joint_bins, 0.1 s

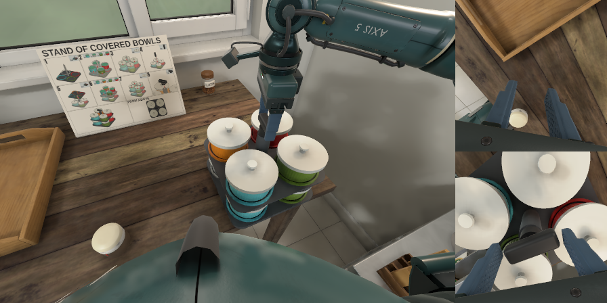R joints 100 38 -85 106 -79 99 -16, 426 -132 223, 0 0 -100, 100 -8 0, 76. L joints 139 81 -122 106 -78 104 86, 373 429 247, 0 0 -100, 87 -48 0, 36. Torso joints 320. Base. Camera 108 -9 486, 67 -7 -74, -11 -99 0

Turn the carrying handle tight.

128 128 128 128 128 128 124 175 128 128 128 128 128 128 128 84 128 128 128 128
